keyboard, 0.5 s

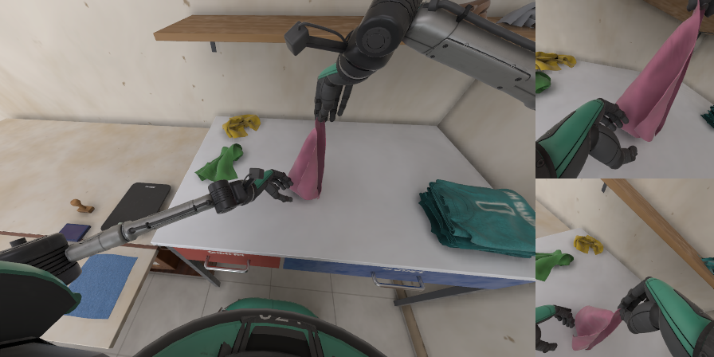R 123 228 379, 0 100 1, 1 -1 100, 0, tips 14 49 120, 20 55 125, 4 53 124, -13 49 122, -27 51 109. L 62 451 331, 80 60 -5, -6 -1 -100, 42, tips 15 -19 124, 21 -76 125, 4 -76 125, -12 -76 122, -28 -78 110. Base. Head 6 46. Camera 1354, -1 76 65, 100 1 0

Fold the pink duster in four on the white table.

L> d23 f3 s1 e4
